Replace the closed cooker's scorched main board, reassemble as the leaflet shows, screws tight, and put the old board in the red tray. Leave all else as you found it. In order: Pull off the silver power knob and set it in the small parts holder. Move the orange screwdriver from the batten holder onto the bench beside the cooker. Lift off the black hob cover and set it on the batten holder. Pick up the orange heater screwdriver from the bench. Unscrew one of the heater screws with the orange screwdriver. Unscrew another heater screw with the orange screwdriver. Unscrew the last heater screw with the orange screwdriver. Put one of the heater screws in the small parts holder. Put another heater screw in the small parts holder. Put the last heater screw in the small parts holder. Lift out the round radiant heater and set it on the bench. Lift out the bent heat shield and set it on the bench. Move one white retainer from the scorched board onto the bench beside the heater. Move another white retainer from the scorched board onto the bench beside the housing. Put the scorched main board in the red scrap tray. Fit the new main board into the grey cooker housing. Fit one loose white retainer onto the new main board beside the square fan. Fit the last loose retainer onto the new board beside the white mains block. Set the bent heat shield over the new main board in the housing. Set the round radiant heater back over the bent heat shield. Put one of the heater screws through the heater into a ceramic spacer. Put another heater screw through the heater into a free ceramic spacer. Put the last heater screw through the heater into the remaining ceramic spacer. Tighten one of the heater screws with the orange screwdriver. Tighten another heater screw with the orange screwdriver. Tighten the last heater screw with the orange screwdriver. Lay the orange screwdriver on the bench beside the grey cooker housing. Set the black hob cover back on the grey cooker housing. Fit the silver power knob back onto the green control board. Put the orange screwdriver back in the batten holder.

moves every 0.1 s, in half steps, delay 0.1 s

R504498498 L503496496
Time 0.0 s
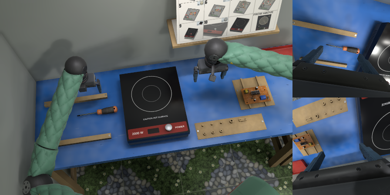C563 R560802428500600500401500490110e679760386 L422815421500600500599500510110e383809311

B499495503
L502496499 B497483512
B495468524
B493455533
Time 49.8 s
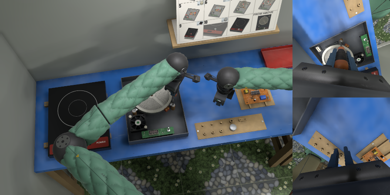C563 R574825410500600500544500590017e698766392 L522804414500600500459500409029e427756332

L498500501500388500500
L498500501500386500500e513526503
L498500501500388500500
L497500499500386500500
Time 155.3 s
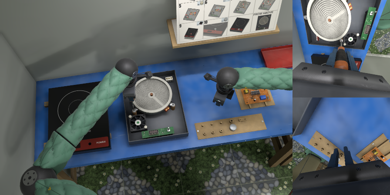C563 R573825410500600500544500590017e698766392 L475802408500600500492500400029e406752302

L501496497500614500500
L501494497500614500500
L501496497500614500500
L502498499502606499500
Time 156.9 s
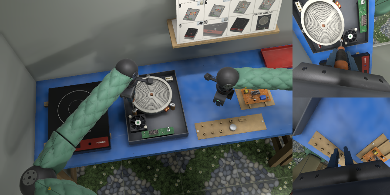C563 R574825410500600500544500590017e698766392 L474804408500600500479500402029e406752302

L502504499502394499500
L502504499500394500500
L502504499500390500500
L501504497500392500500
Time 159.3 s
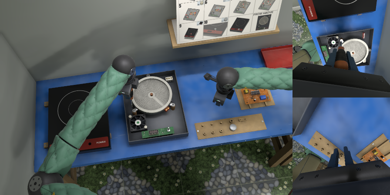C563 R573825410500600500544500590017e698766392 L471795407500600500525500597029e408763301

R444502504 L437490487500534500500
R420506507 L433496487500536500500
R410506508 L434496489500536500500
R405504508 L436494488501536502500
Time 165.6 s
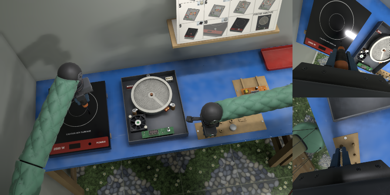C563 R558845381500600501486500599008e682777394 L424793399500600500592500540029e396750275

hold
hold
R502506499
R502512499
hold
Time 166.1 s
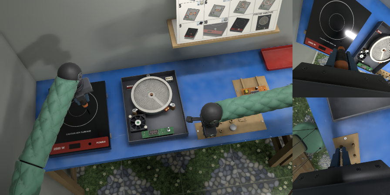C563 R558846381500600501486499599008e682777394 L424793399500600500592500540029e396750275

R501500497500500500506
hold
hold
hold
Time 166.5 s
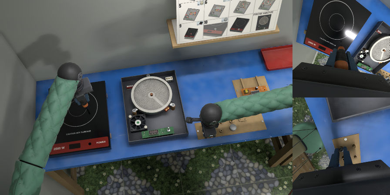C563 R557847381500600500486500599014e682778393 L424793399500600500592500540029e396750275

R504492498
R502468499
R499440503500498500500
R493430508499494498500
R487434513499488498500e472462525
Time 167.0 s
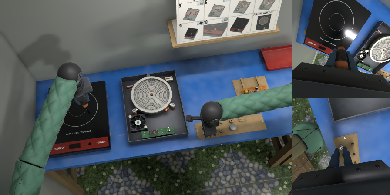C563 R557841381500600500485500599014e682775394 L424793399500600500592500540029e396750275

R473452522500480496500
R463468532500474496500
R453484540499468494500
R452494542499466494500
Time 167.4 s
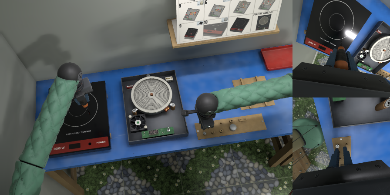C563 R552831386503600501472500596014e675768400 L424793399500600500592500540029e396750275

R451496545501464493500
R451496545501462493500
R449496546498462492500
R449496546498464492500
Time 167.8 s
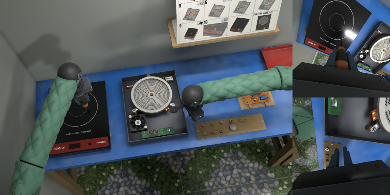C563 R541830396508600502448503585014e662763404 L424793399500600500592500540029e396750275

R447496547498464492500
R450498543496466493500
R448496544496464493500
R449494546496464493500
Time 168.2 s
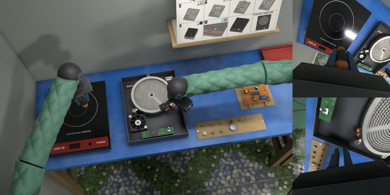C563 R530831405514599502428509569014e648759407 L424793399500600500592500540029e396750275

R449496546496464493500
R449496546495464494500
R451496545495464494500
R451496545495464494500
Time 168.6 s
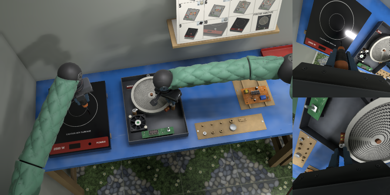C563 R518830415519598502413516547014e633755408 L424793399500600500592500540029e396750275

R448496544495464494500
R447496545494464492500
R449496546494464492500
R451496545494464492500
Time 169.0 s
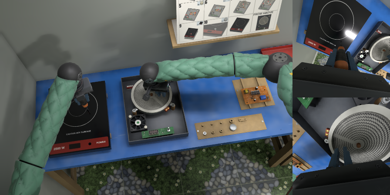C563 R507830425524597503405523522014e618752407 L424793399500600500592500540029e396750275

R449496546494464492500
R452494542494466492500
R461494533495474494500
R472496525496480496500
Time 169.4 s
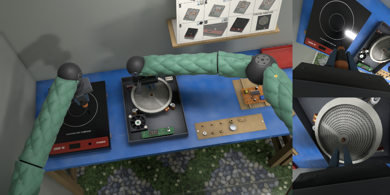C563 R496830435529596504404529496014e601749403 L424793399500600500592500540029e396750275

R488498513497488499500
R497496504
hold
hold
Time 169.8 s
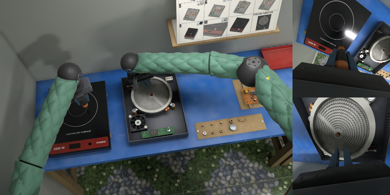C563 R492830439531595504406531486014e595748401 L424793399500600500592500540029e396750276

hold
Re469486491
Re465460493
Re461446493
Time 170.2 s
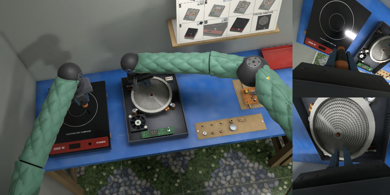C563 R492830438530595504406531486014e594746401 L424793399500600500592500540029e396750275

Re457448490
Re451450487
Re449452483
Re450456481
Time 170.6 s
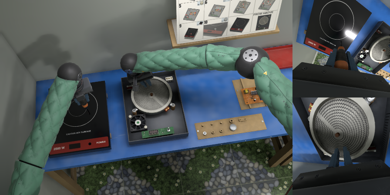C563 R492830438530595505406531486014e590732402 L424793399500600500592500540029e396750275

Re448464477 Le505510515
Re448474477
Re459490481 Le505508515
hold
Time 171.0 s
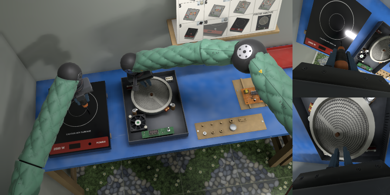C563 R491830438530595505406531486014e584720399 L424793399500600500592500540029e396750276

R502494499
hold
hold
R499496521e480550492 Le505508515
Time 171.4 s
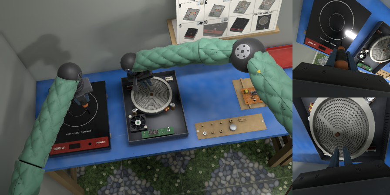C563 R492830439530595505406531486014e583717398 L424793399500600500592500540029e396750276

R497496547e478570488
R495498565e461580481
R494498568e445570472
R496500554
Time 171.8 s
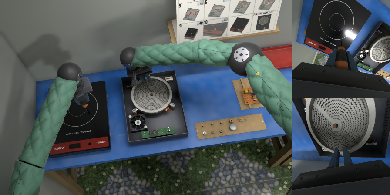C563 R490830447530595504406531486014e581725398 L424793399500600500592500540029e396749275

R499500534
R501498515
hold
hold
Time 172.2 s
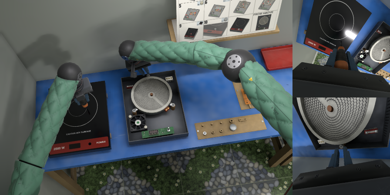C563 R489831456530595504406531486014e577729395 L424793399500600500592500540029e396750275

hold
hold
Re477548485
Re487568488
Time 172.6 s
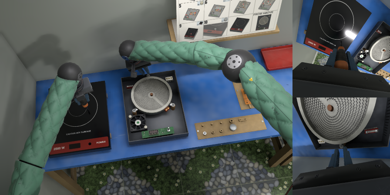C563 R489830456530595505406531486014e577729395 L424793399500600500592500540029e396750276

Re492576488
Re490576485
Re484572481
Re482570478
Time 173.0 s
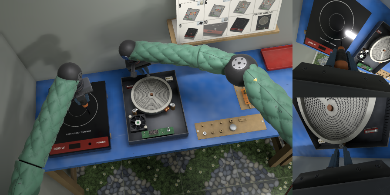C563 R489830456530595504406530486014e581739397 L424793399500600500592500540029e396750275

Re478566475
Re473564473
Re468560472
Re467556470
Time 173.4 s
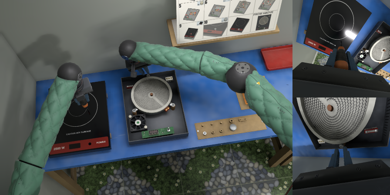C563 R489830456530595504406531486014e584750396 L424793399500600500592500540029e396750275

Re465558466
Re462552465
Re460546464
Re458538465
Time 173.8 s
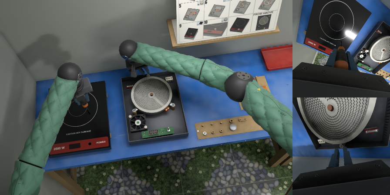C563 R489830456530595504406530486014e585762393 L424793399500600500592500540029e396750275

Re454538463
Re452534462
Re451530460
R503498496e452522464
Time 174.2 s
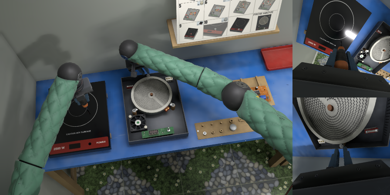C563 R489830456530595504406530486014e583772388 L424793399500600500592500540029e396750275

Re456510471
hold
hold
hold
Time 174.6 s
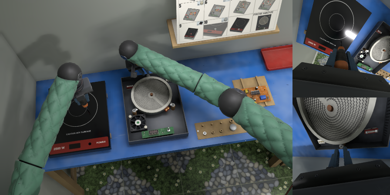C563 R489831456530595504406531486014e580778384 L424793399500600500592500540029e396750276

R504498500500500504500
R506502499499500512500
R506504499498500514500e504496504
R506504499498500514500
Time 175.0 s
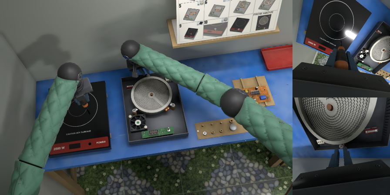C563 R490832456526597504404526486014e582779384 L424793399500600500592500540029e396750276

R506502499498500514500e506492508
R505506497498500514500
R506502499498500514500e505494506
R505504497496500515500
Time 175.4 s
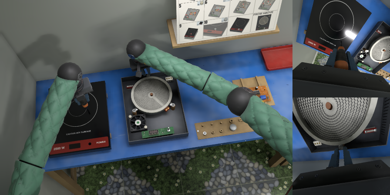C563 R490833456516599503402516485014e589781387 L424793399500600500592500540029e396750275

R506504499496500515500
R505504497498500514500
R506502499498500514500
R505502497497500513500
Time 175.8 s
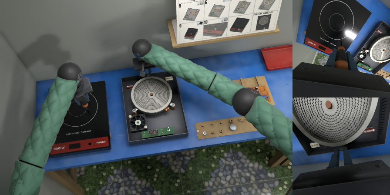C563 R491834456506600502401506485014e595784388 L424793399500600500592500540029e396750275

R506510499498500510500
R504516498
R502512499
hold
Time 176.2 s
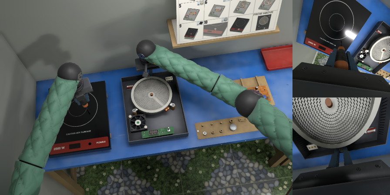C563 R491838456500600500401500485014e599787387 L424793399500600500592500540029e396750275

hold
R503498496500500500495
hold
hold
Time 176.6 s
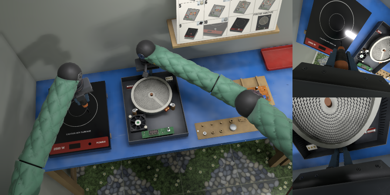C563 R491838456500600500401500485014e599787387 L424793399500600500592500540029e396750275

R502498499501500502497
hold
hold
hold
hold
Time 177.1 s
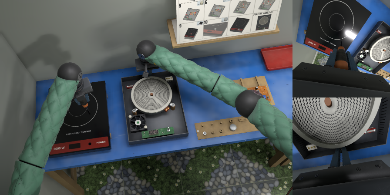C563 R491838456500600501401500485008e599787387 L424793399500600500592500540029e396750275

hold
Re464508482
Re456520471
R501498497e452520468
R501498497500500500500e452516468
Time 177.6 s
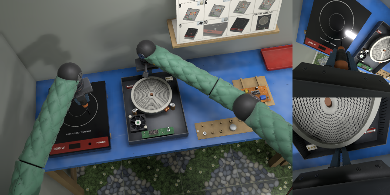C563 R491838457500600500401500485008e597791384 L424793399500600500592500540029e396750275

Re458508474
hold
hold
hold
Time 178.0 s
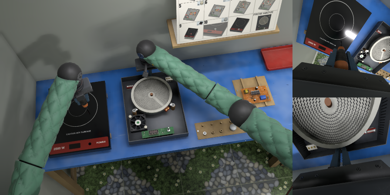C563 R491838456500600500401500485008e593795380 L424793399500600500592500540029e396750276

R501486497501500497500
R501476497503500492500e474464515
R496472497502500486500e469444523
R496474497502500481500e461432524
R496476497503500479500e452426520
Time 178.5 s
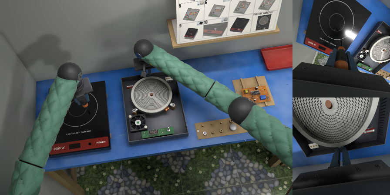C563 R491835456506600501401506485008e592791382 L424793399500600500592500540029e396750275

R499480498504502478500e449428515
R499480498504502478500e442428509
R500480496503502480500e444434504
R510480479504508487500e474460506
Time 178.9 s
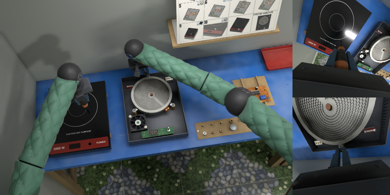C563 R490831456522597504404523486008e586779386 L424793399500600500592500540029e396750275

R526486458505516493500e515490512
R544492435507526501500e561510523
R554496417508534507500e589512529
R559498409507536510500e594504531
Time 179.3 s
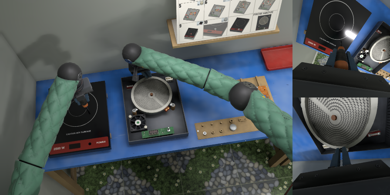C563 R494829449529596505404529498008e594777391 L424793399500600500592500540029e396750276

R561498404507538510500e594492531
R561498408505538511500e588478532
R561498413505538511500e582466530
R568498421505540509500e581476522
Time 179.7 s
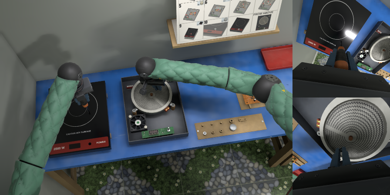C563 R506829430523597505405521525008e617775399 L424793399500600500592500540029e396750275

R574496429503540510500e579500509
R581498439503540510500e587498508
R586496445503540510500e591498503
R588496449505540509500
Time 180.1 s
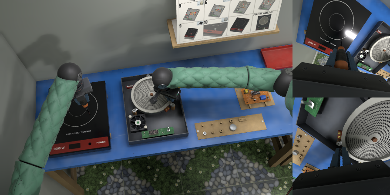C563 R521829415518598503415514551008e638772403 L424793399500600500592500540029e396750275

R586498448503538510500
R587498449503538510500
R587498451502540508500
R585498450502538508500
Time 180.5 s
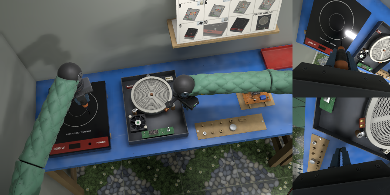C563 R539829405512599502432506573008e659775400 L424793399500600500592500540029e396750275

R587498449502538508500
R587498449501538506500
R586498452501540506500
R587500451499540507500
